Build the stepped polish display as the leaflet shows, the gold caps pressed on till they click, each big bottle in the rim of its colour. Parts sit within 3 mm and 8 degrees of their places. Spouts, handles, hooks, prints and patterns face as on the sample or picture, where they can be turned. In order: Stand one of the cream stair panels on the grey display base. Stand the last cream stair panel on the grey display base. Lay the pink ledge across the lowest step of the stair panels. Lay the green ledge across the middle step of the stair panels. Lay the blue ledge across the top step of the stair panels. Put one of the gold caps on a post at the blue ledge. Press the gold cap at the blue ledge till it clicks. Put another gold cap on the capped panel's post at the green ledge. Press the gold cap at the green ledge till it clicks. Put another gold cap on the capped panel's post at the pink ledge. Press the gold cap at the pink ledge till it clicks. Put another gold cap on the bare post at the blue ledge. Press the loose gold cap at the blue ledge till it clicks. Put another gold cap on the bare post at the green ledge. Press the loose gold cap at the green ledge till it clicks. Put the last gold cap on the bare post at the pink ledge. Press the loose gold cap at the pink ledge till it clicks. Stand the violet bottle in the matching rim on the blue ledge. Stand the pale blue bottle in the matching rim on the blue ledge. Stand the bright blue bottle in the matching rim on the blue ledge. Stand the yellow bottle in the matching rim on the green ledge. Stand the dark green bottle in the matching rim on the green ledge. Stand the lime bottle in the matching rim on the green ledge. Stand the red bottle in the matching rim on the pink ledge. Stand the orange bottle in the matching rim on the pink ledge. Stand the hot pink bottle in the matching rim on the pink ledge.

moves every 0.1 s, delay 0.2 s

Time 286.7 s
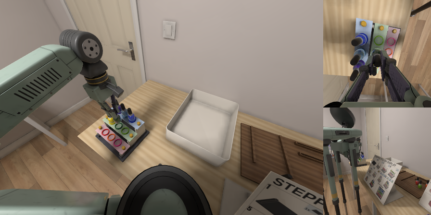C547 R446585325500600498456499410015e412548245

R500507501
R500503500
hold
hold
R500502500
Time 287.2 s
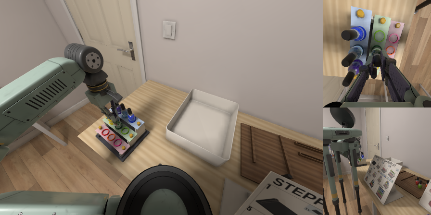C546 R444591326500600499456499410015e411551245

R500505501499500501500
R500507501
R501508501
R501508500
R500506500
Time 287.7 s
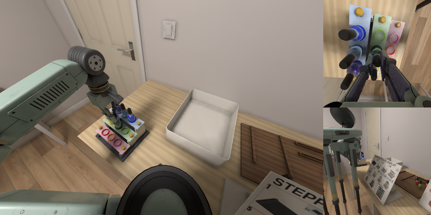C547 R444593326499600498456498410015e411551246

hold
hold
R500500500
hold
R500500500500500500512
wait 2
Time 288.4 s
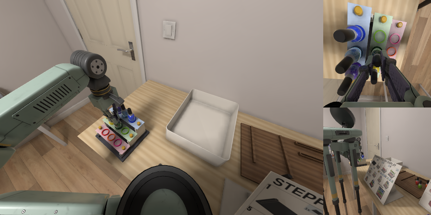C547 R444595326499600498456498410015e411552245

hold
R500499500
R500492500
R501483500
R503472499
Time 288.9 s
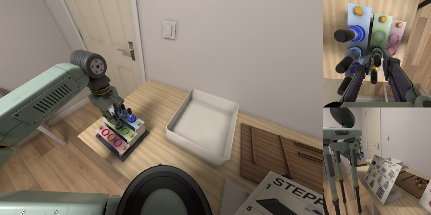C547 R444594326499600498456498410027e411552246

R507465498
R518466495
R530473492500500500504
R542482488499500499500e508480505
R550489486499500498500e507483509
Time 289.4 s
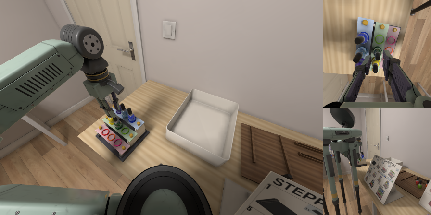C546 R451578324499600498456498410028e414543248

R555495485499500498500e505489515
R556500485499500497500e502497522
R556504485499500497500e501503529
R555506485498500497500e502504534
R556506484498500496500e507497533
